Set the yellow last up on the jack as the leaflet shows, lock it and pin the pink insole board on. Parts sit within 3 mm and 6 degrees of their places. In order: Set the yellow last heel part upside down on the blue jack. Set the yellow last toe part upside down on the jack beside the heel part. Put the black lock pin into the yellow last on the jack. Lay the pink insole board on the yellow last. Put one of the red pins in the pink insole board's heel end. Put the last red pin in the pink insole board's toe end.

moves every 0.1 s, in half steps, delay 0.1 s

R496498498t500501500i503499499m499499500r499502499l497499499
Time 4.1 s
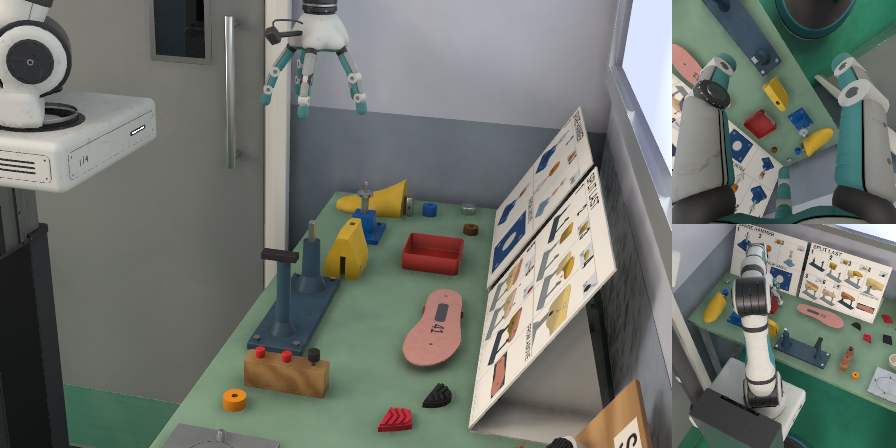C522 R494586603500600500524500597158t500410647i585472647m553573647r447573647l415472647e406479576

Rt500503500i513496493m497496501r492511493l487496493
Rt500505501i514496492m490486505r491512492l486496492
R499498498t500506501i513496492m490486504r491512491l487496492
Rt500506502i512496492m490486504r492511492l488496492
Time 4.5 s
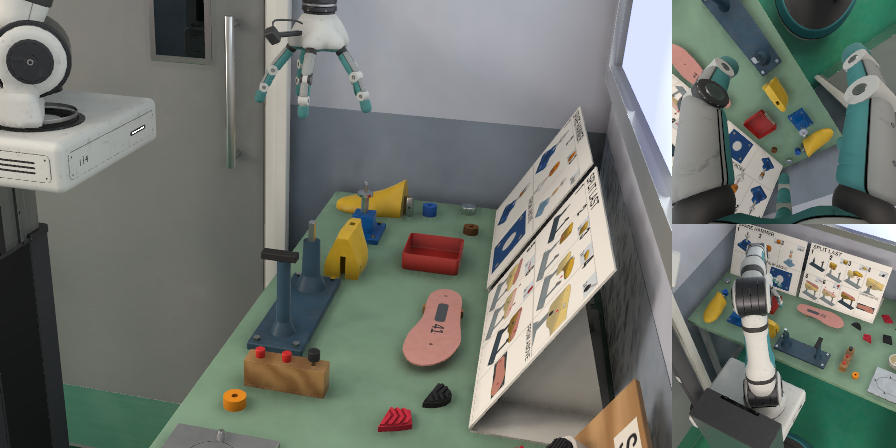C522 R494586603500600500524500597158t500415647i598468640m545562650r439583640l402468640e406479576

Rt500506501i512496491m491488502r493510491l488496491
Ri510496492m493490501r494508492l490496492
Ri507498494m494492500l493498494
Rt500502500m496494500
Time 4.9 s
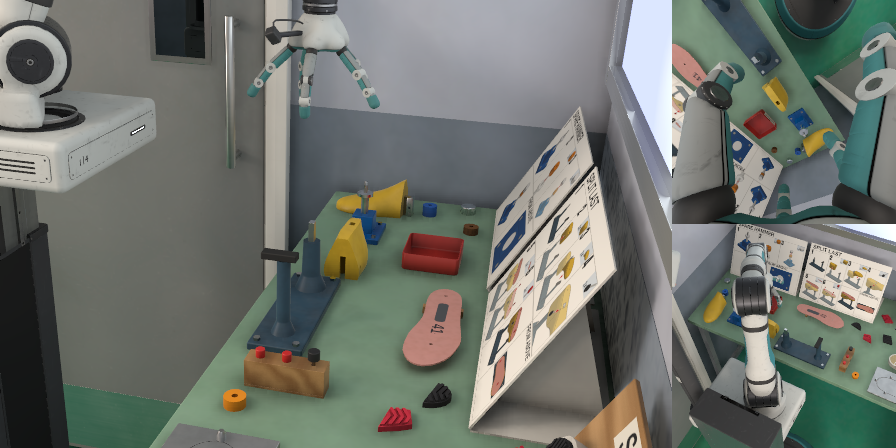C522 R494586603500600500524500597155t500421649i609464632m537551652r432593632l391464632e406479576

Rt500503500m496495499
Rt500505500m497496499
Rt500505500m497496499
Rt500505500m497496499
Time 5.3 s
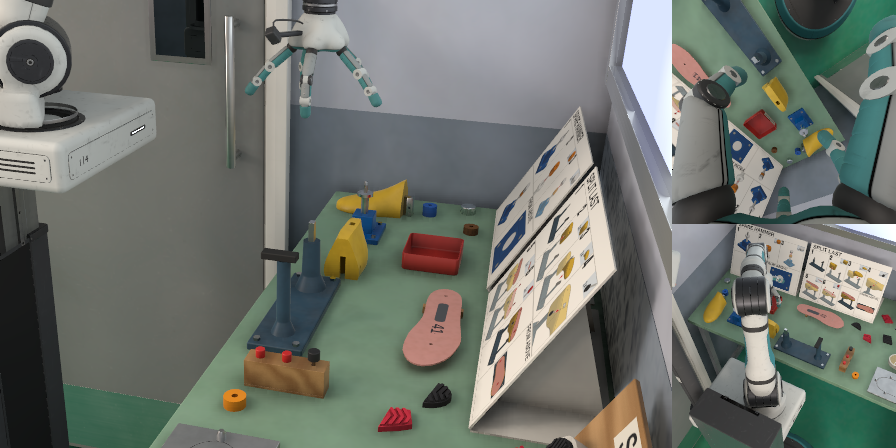C522 R494586603500600500524500597148t500426649i612464629m532544651r431595630l388464629e406479576

Rt500505500m497496499
Rt500505499m498497498
R496498498t500505499m498497498
R495496496t500505499m498497498
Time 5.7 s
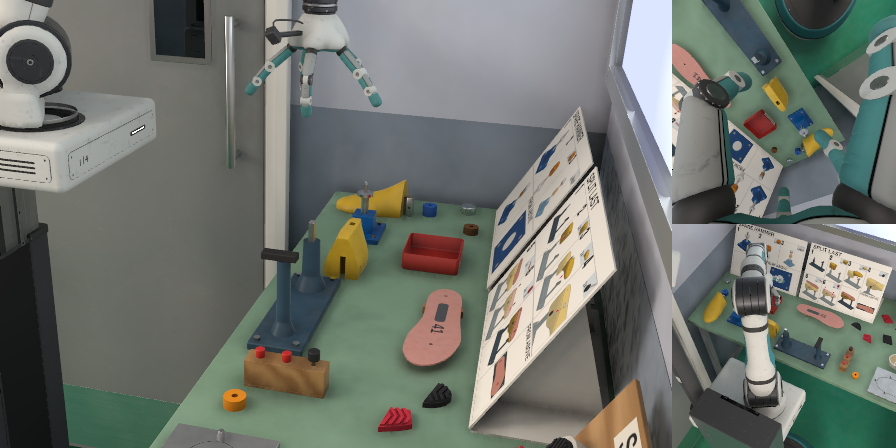C522 R494586603500600500524500597140t500432648i612464629m529540649r431595630l388464629e406479576

Rt500506499m497497498
Rt500507499m498497498
Rt500506499
Rt500504499
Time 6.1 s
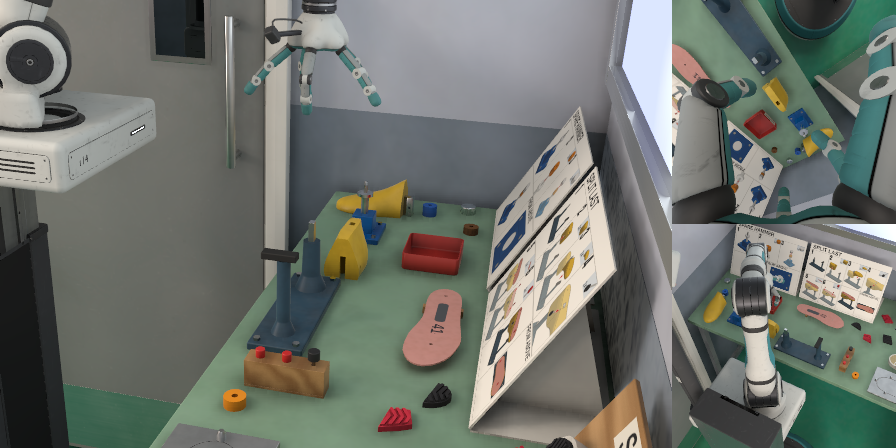C522 R494586603500600500524500597132t500440647i612464629m526536647r431595630l388464629e406479576

R499502498500504500500
R508514502500516500500t500500499
R519530504501532497500t500499500
R526552506501552497500
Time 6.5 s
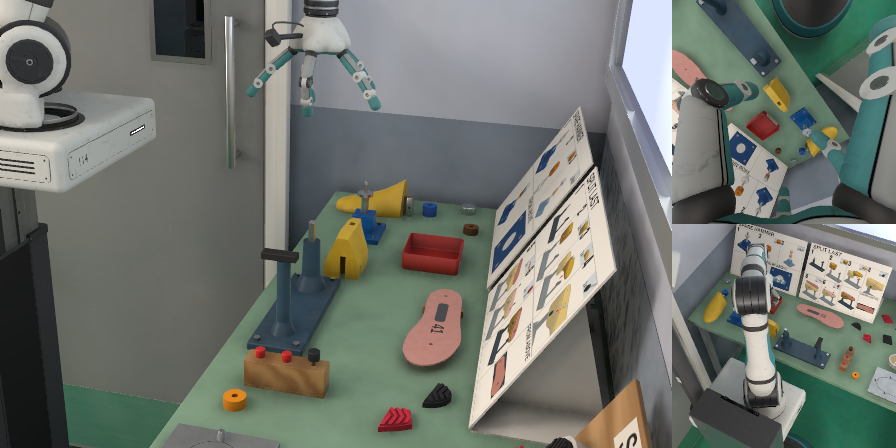C522 R495589603500600500532500595131t500442646i612464629m526536647r431595630l388464629e408480576

R526568506501566497500t500498501
R523572506501572497500
R519566504501574497500
R518562502499572498500
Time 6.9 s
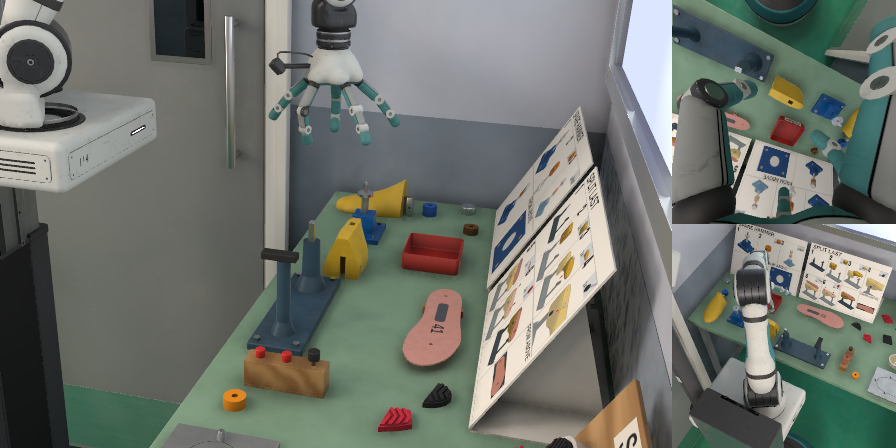C522 R502603605501600499573500568132t500440647i612464629m526536647r431595630l388464629e418484580

R517560503499572498500
R518558505498572497500
R517558503498572497500
R517562503499574498500
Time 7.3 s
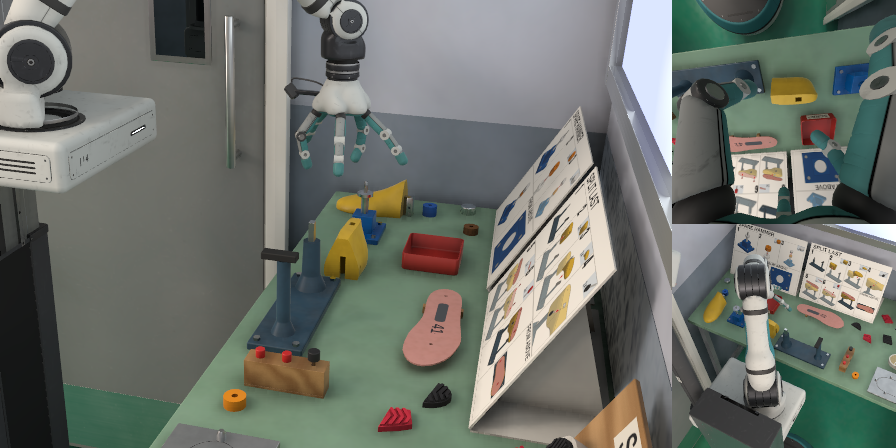C522 R506616606501600497598500520132t500439647i612464629m526536647r431595629l388464629e428489583

R519566504499574498500
R522572504499572498500
R522574504499568498500
R518566505499554498500
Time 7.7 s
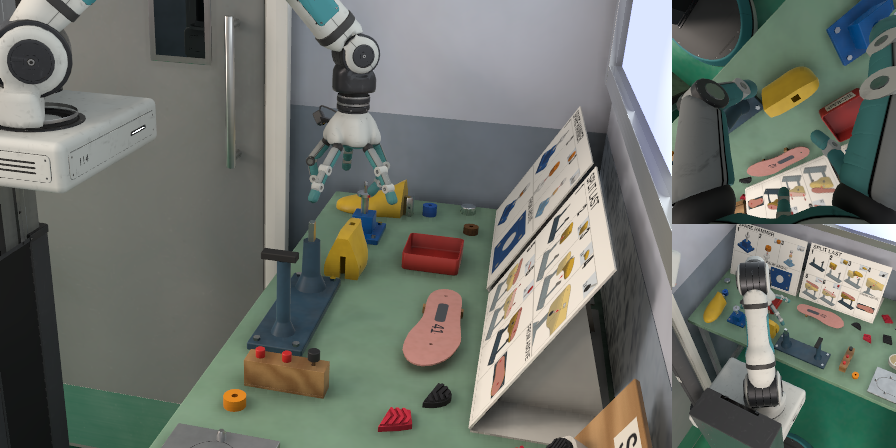C522 R511632607499600495594499466132t500439647i612464629m526536647r431595629l388464629e439498587

R514550503499538498500
R506526501
R499506498502506499500
hold
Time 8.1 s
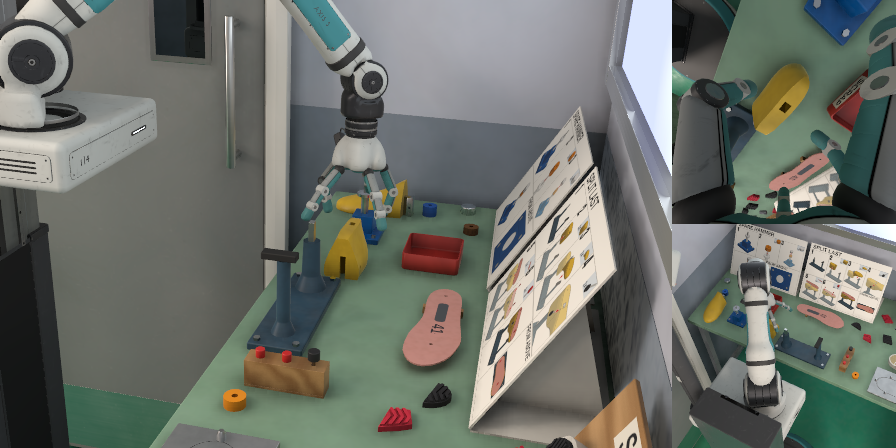C522 R514641608498600495584499445132t500439647i612464629m526536647r431595630l388464629e446506589

hold
R497522499
R497548499
R498576497
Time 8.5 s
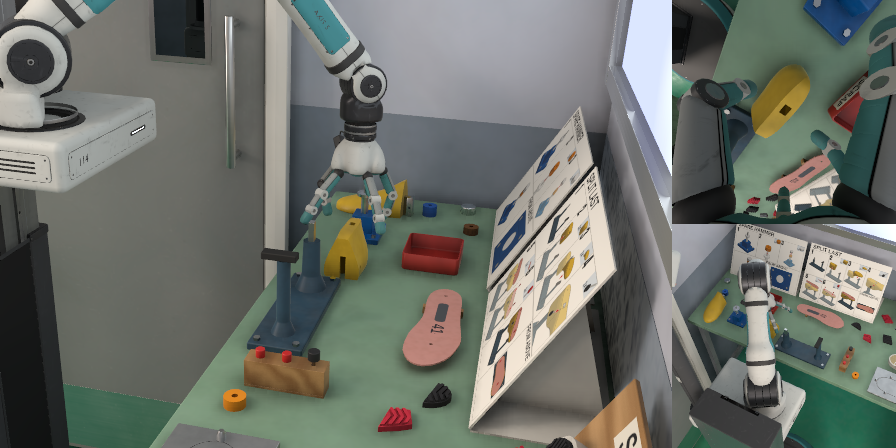C522 R514646608498600495583499445132t500439647i612464629m526536647r431595629l388464629e448509590

R498590497
R496582498
R497558499
R497530499
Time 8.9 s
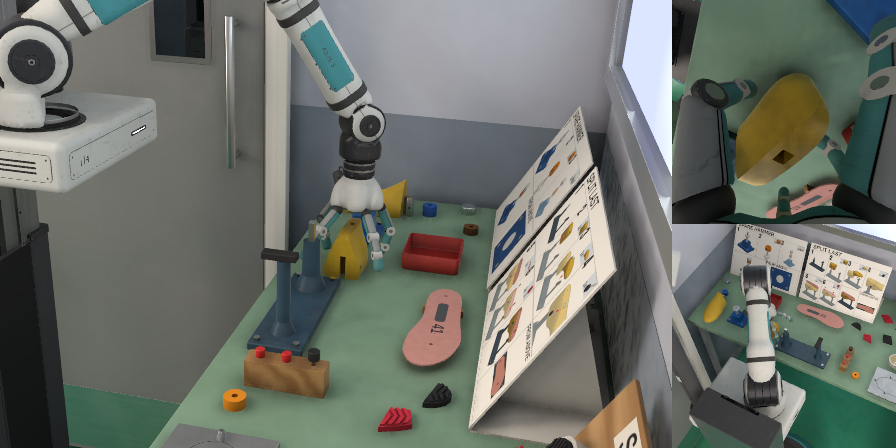C522 R514663607498600495583499445132t500439647i612464629m526536647r431595629l388464629e455519592

hold
hold
hold
hold
hold
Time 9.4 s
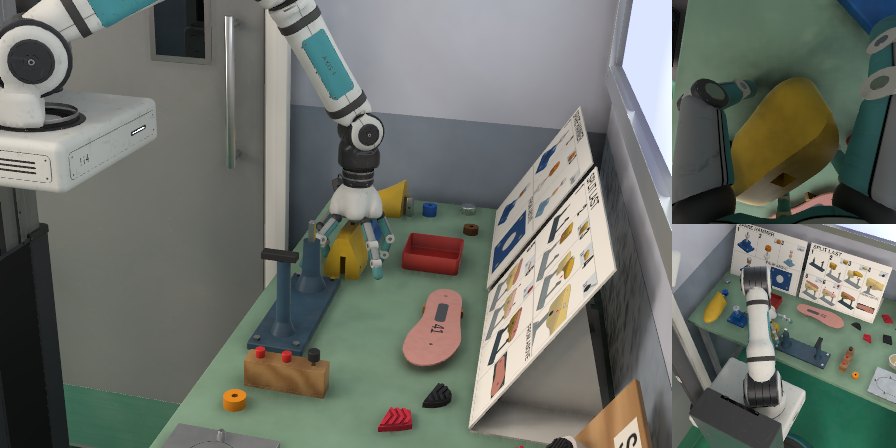C522 R514665607498600495584499445132t500439647i612464629m526536647r431595629l388464629e456520592

Rt500516500m496495502
Rt500515503
Rt500507506m496495502
Rt500505506m496494502
Rt500505505m496494502
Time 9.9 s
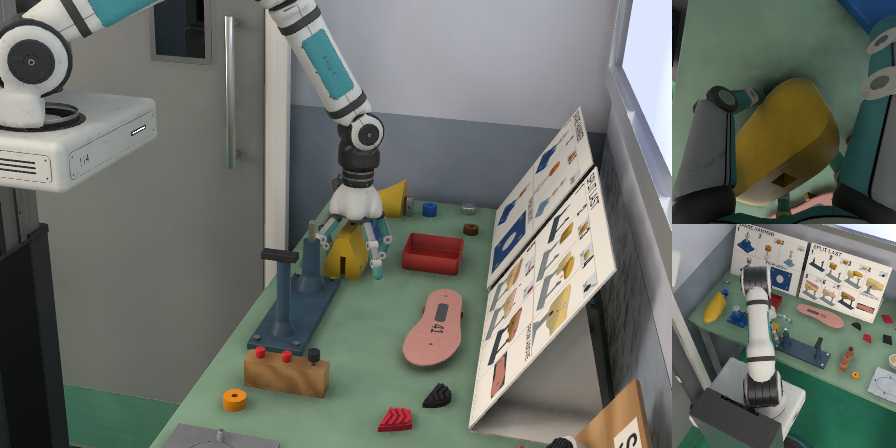C522 R513665607498600495584499445121t500450651i612464629m523531649r431595629l388464629e456520592

Rt500515501m496494501
Rt500522497m494492499
Rt500522496m493491498
Rt500518497m493488497
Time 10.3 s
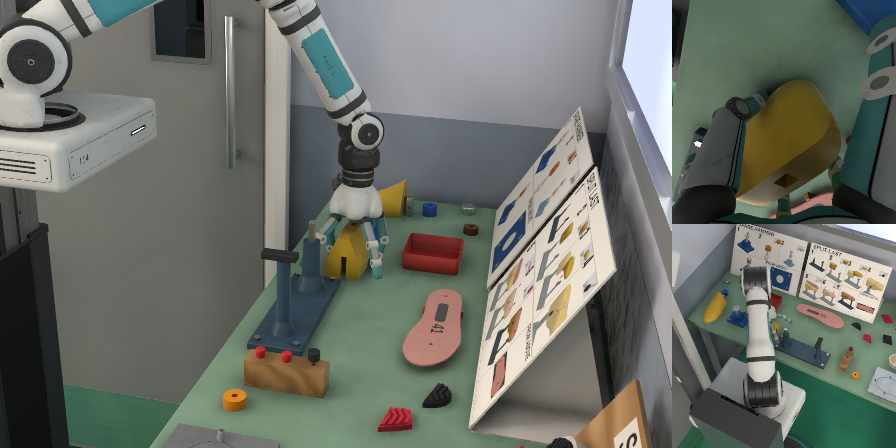C522 R513665608498600496584499445114t500459654i612464629m520531651r431595629l388464629e456520592

Rt500514497m494484496
Rm494482496
hold
R498498497502500499500
R497490499515500497500
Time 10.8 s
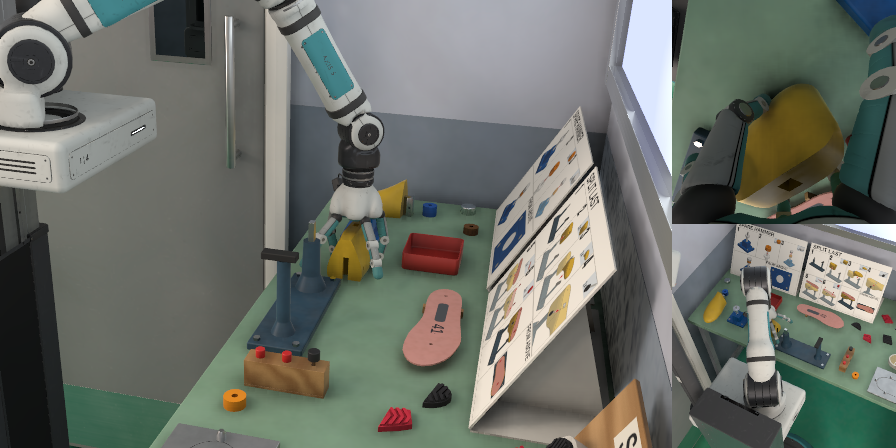C522 R514665607499600496584499445113t500461654i612464629m519532652r431595629l388464629e456520592

R498476501527500493500
R503460508533500492500
R507448517530500491500
R512444531512500496500
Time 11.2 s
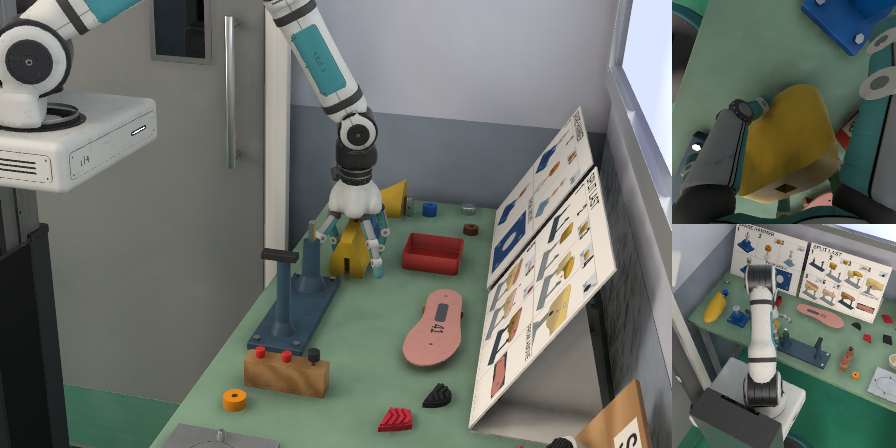C522 R514659609504599514584505445113t500461654i612464629m520533653r431595629l388464629e454515587

R514446541492500503500
R516448547483500504500
R516450545485500503500
R512458528508500497500
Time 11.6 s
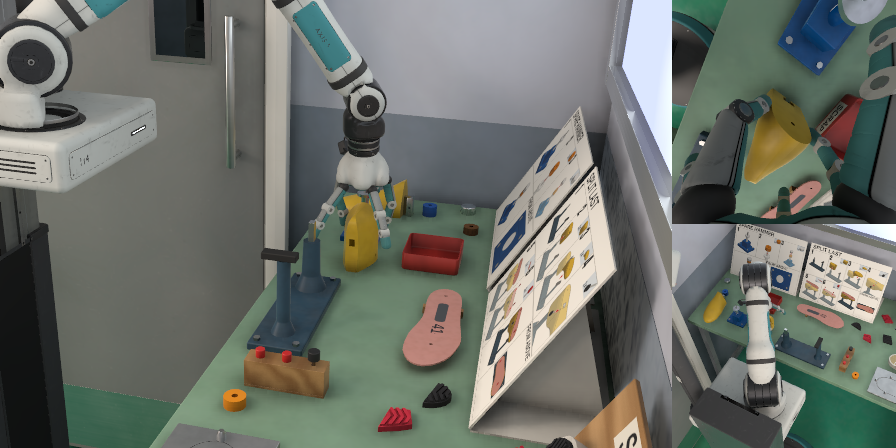C522 R518648618503599510584503445112t500462654i612464629m519532653r431595629l388464629e450511590

R506468513531500493500
R501480494540500491500
R499490488541500489500
R495500486539500490500
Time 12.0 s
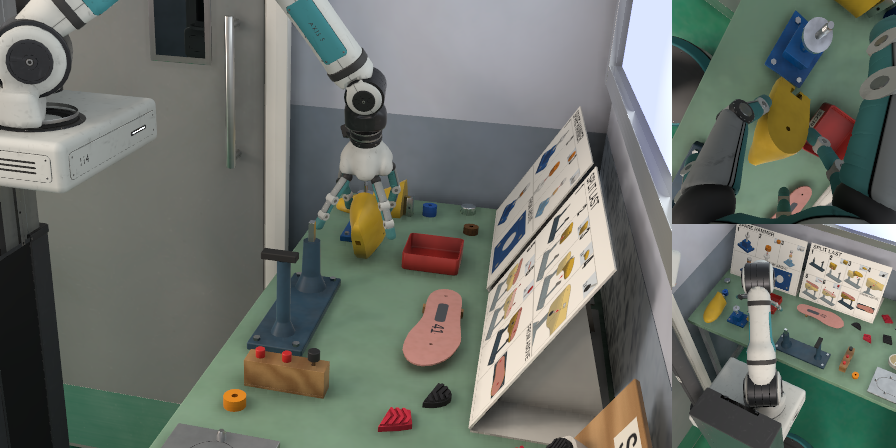C522 R520643621508594534584511447112t500462654i612464629m520531653r431595629l388464629e449507585

R492508479539500490500
R492516471538500488500
R488518462514500495500
R485520454482500505500
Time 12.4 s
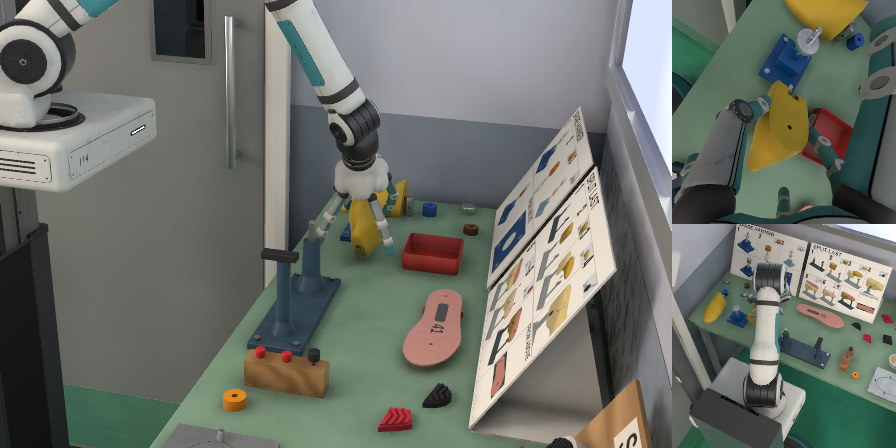C522 R519644616514583553585517450113t500461654i612464629m522530653r431595629l388464629e451509577

R487518463461500510500
R490516475456500511500
R494512485458500510500
R495512486456502511500
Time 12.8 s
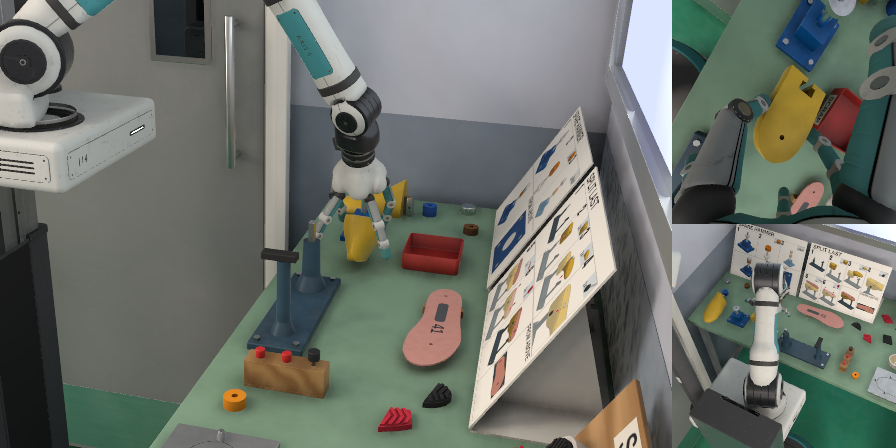C522 R516647610507596529584510447113t500461654i612464629m520531653r431595629l388464629e449507581

R495506486456502511500
R493508483456500511500
R496510483458500510500
R495514482461500507500
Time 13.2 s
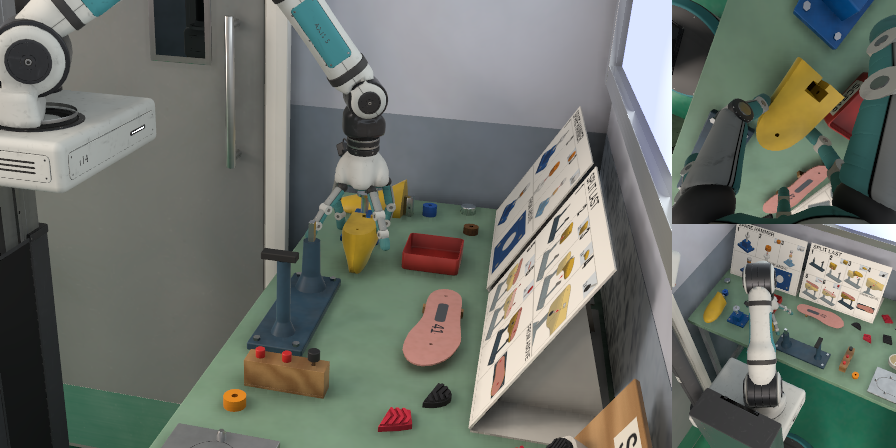C522 R516647607500600503584502445113t500460654i612464629m522530653r431595629l388464629e450509586

R493514486476500504500
R493514490490500502500
R493512490
hold
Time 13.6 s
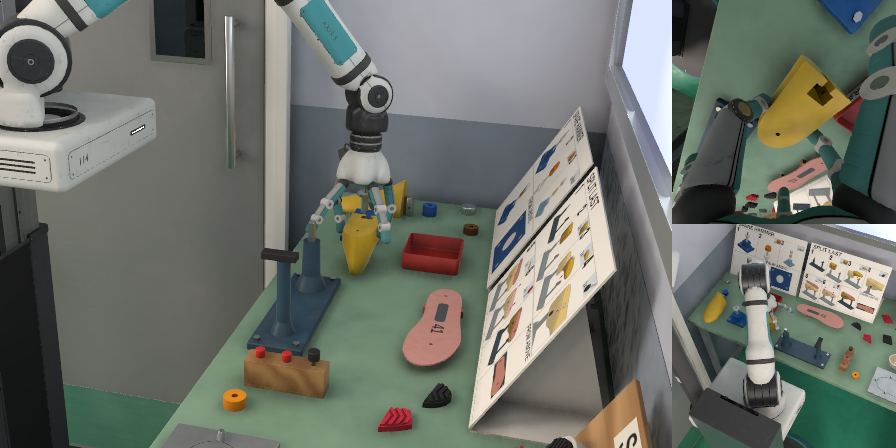C522 R516648606497599490584497445114t500460654i612464629m522531653r431595629l388464629e450511590

Ri499500501
Ri487504510
Ri486504511
Ri486504510
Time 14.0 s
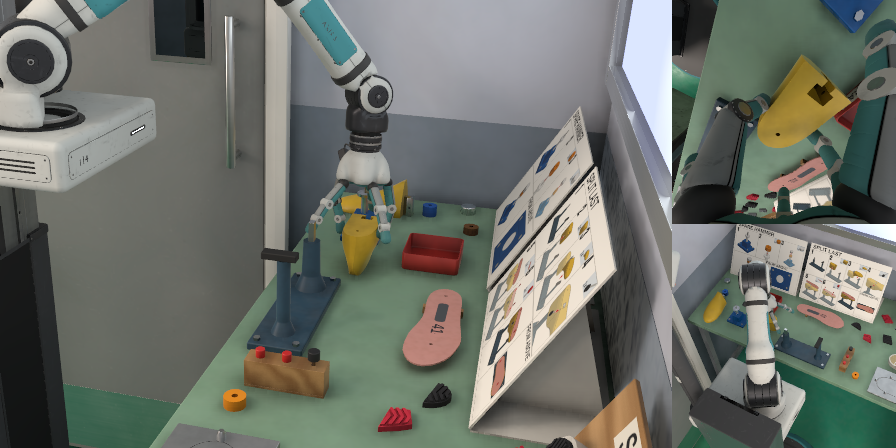C522 R516648605497599490584497445114t500460654i606466634m522531653r431595629l388464629e450511590

Ri485505509
Ri485505508
Ri484505507
Ri484505506
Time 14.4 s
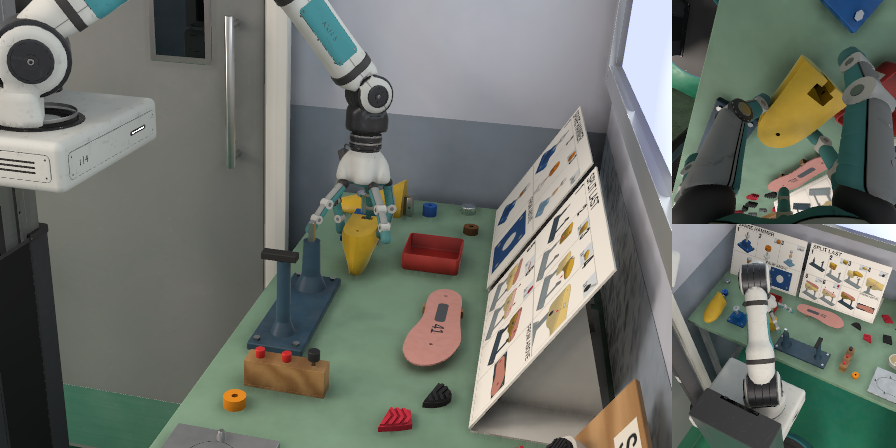C522 R516648605497599490584497445114t500460654i587472646m522531653r431595629l388464629e450511590

Ri484505505
Ri484505504
hold
Ri483505503
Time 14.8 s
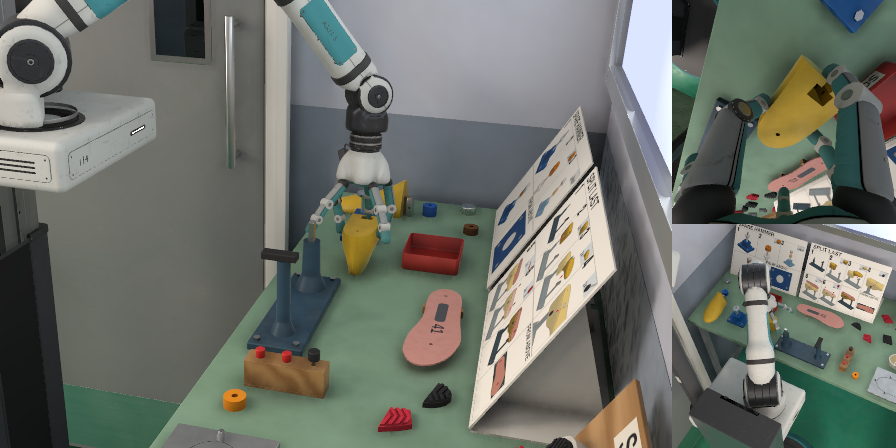C522 R516648605497599490584497445114t500460654i574477650m522531653r431595629l388464629e450511590

Ri483504503
R494506492
R494488492i486501502
R492460491i487500502m493483495
R488418486i489500501m494482495
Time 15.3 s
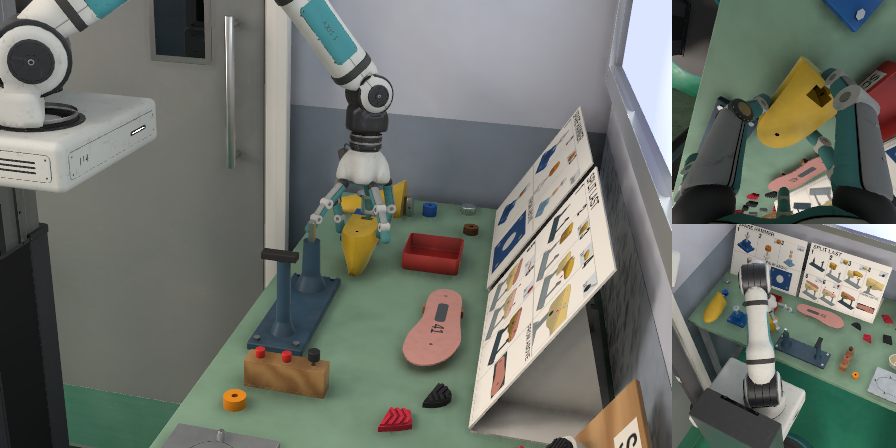C522 R515646604497599489584497445113t500461654i570478651m520532653r431595629l388464629e449509590

R481394479499494498500
R476408476500468500500i495501500
R477436477498442501500
R501504502500506500500
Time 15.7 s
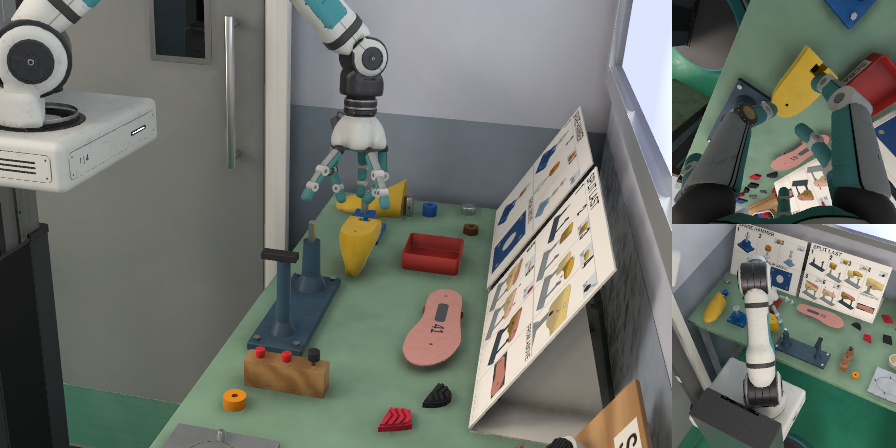C522 R512627601499599489591496460094t500473651i560479652m515515648r431595629l388464629e437497585

hold
hold
hold
hold
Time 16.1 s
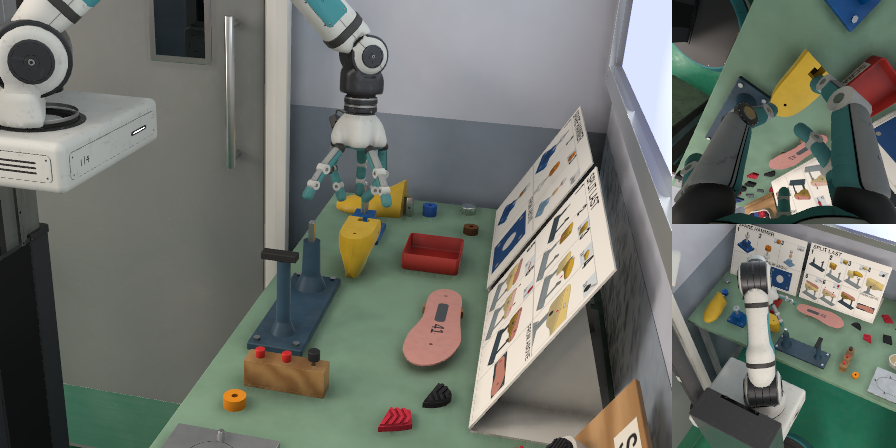C522 R513630602498599489588496452093t500473651i560479652m514514648r431595629l388464629e440499586

Rt500507497i507500497m502508500l501500500
Rt500490498r507491508l509502507
Rt500490498r509489510l514504510
Rt500489498i506498496m503506499r509488510l514505510
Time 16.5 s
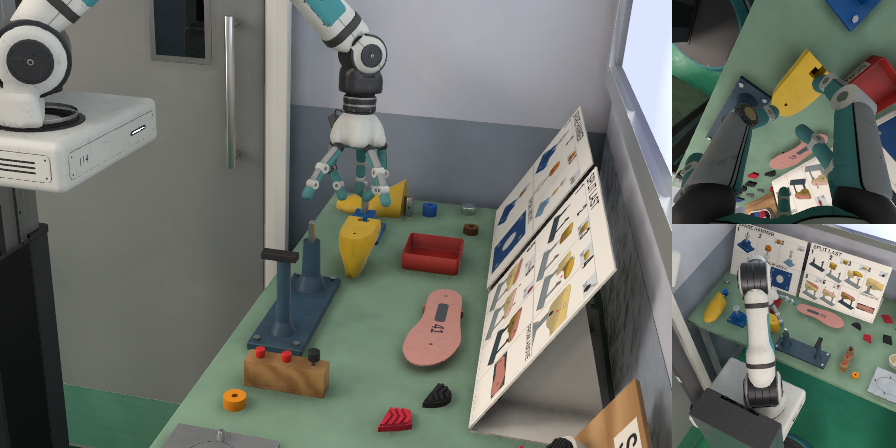C522 R513630602498599489588496452093t500476649i563479650m515519648r432593631l390464631e440499586

Rt500488498i505498497m504506499r509487509l515505509
Rt500486498m504506499r509487508l515505508
Rt500484499m505507500r510487507l516505507
Rt500489499m506508500r508489505l514504505
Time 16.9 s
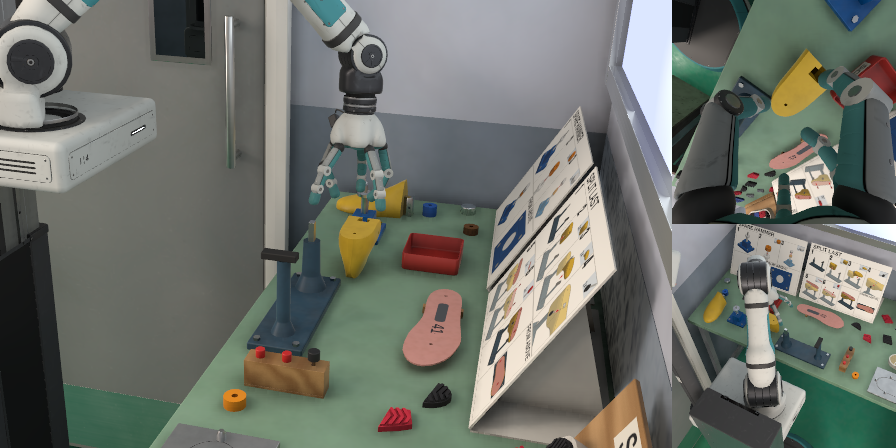C522 R513630602498599489588496452097t500458647i569477647m519526647r443578643l408470642e440499586

Rm506508500r506492503l510503503
Rm506509500r504494502l508503502
Rm506509500r504495501l507502501
Rm506508500r503496500l506502501
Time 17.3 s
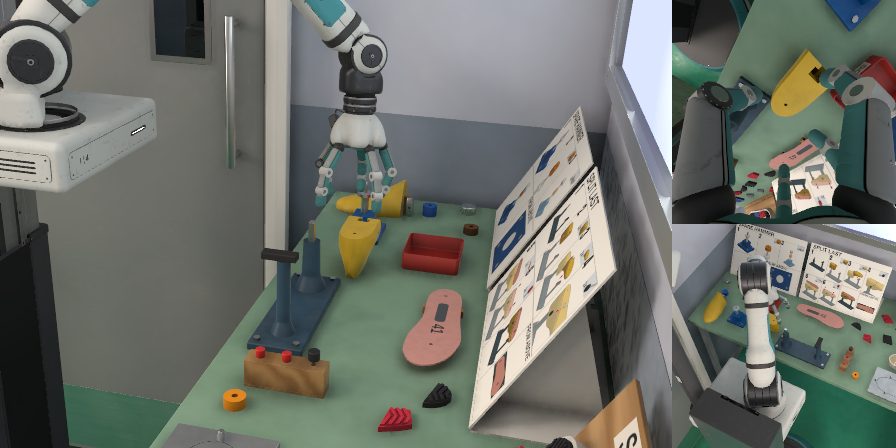C522 R513630602498599489588496452103t500447646i570477647m526536647r452566648l423475648e440499586

R499500498r503496500l505502500
R502512503504502499500r503496500l505502500
R504524509509506499500r503496500l505502500
R507532514512510496500r503496499l505501499
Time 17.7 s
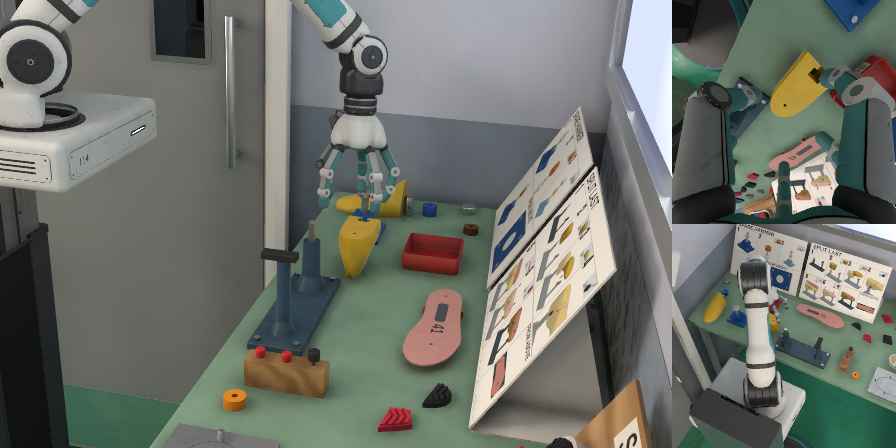C522 R513632602498600491587497451104t500447646i570477647m531542647r456561648l430477648e442501586

R509536516512510496500r503496499l505501499
R504542512510508498500r503496499l505501499
R503546508508506497500r503495499l504501499
R501548504
